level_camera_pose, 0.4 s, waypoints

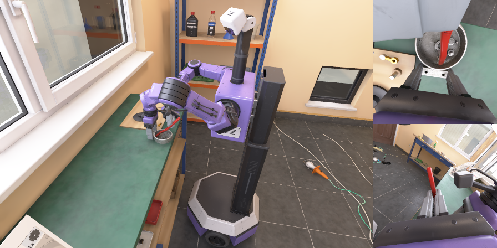R -65 622 900, 8 16 -98, -72 -67 -17, 8. L -167 685 905, 0 100 0, -17 0 -98, 57. Base. Camera 1528, 1 57 82, 100 -2 0
R484655475508516402428433483008 L458671476500600500483500402057 B500500500

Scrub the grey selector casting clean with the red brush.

R486655474508516402428433483000 L458672476500600500483500402047
